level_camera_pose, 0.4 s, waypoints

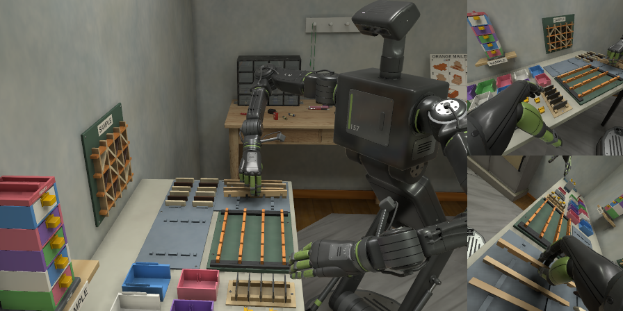R 63 688 1327, -1 100 -5, -8 -5 -100, 2, tips 15 37 124, 25 54 126, 6 55 125, -10 35 63, -21 40 53. L 181 585 767, -3 85 53, 97 16 -20, 96, tips 15 12 123, 21 -106 124, 4 -106 125, -13 -107 122, -28 -104 102. Base. Camera 731, -1 38 92, 100 2 0
R516672582499600495492495400002t500500500i500500500m500500500r500500500l500500500 L545646442497585553597516480096t500500500i500500500m500500500r500500500l500500500 B500500500

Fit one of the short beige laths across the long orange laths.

R512667543499600495492495400000t503521491i497489495m499489495
